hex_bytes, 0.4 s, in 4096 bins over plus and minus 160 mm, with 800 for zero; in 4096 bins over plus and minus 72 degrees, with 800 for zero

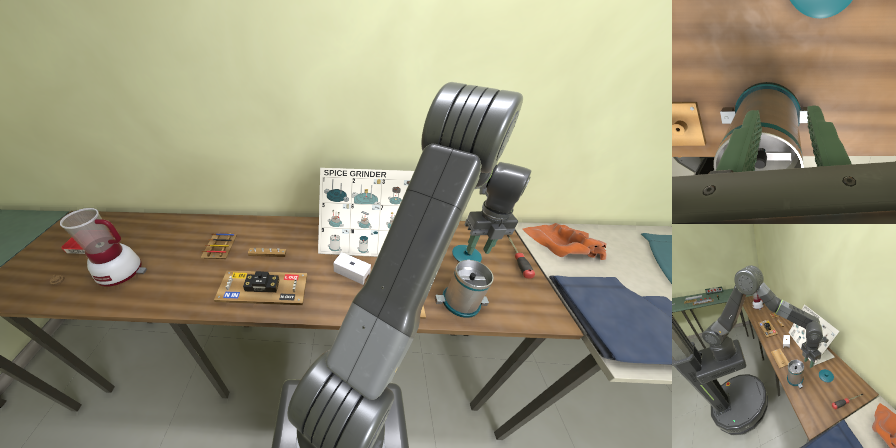R 408 578 574, 0 100 0, 100 0 4, 39. Base. Camera 738, 0 64 76, 100 0 0

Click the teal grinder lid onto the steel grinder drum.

BA59DBA0D808802753A55800800800
